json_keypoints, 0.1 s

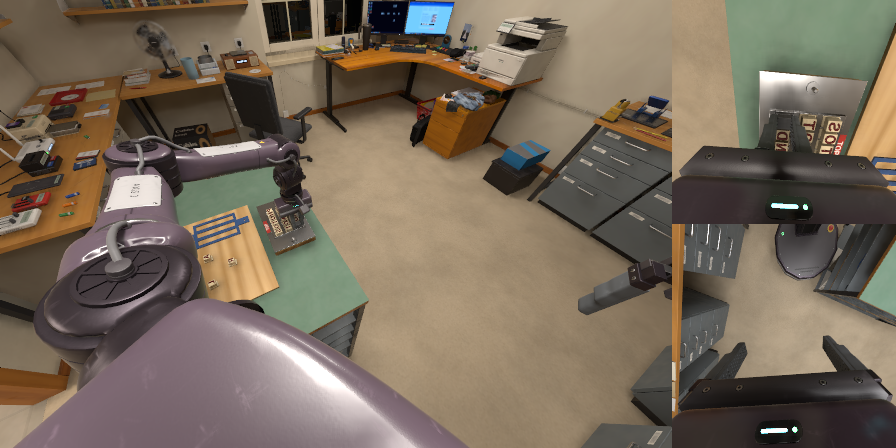R 387 -217 380, 0 0 -100, 0 100 0, 110. L 461 453 53, 0 0 -100, -89 46 0, 18. Base. Head 35 50. Camera 118 46 661, 52 37 -77, 57 -82 0
{"right": {"points": [386.8, -216.9, 500.2, 386.6, -282.0, 380.3, 386.7, -152.0, 380.2]}, "left": {"points": [460.2, 453.0, 173.1, 443.8, 461.9, 53.0, 477.5, 444.5, 53.1]}, "base": [0.0, 0.0, 0.000], "head": [0.612, 0.873]}

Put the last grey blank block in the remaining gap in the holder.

{"right": {"points": [386.5, -217.1, 500.3, 386.4, -282.1, 380.3, 386.5, -152.1, 380.3]}, "left": {"points": [459.7, 452.8, 168.9, 446.6, 460.0, 48.9, 473.5, 446.1, 49.0]}, "head": [0.610, 0.873]}
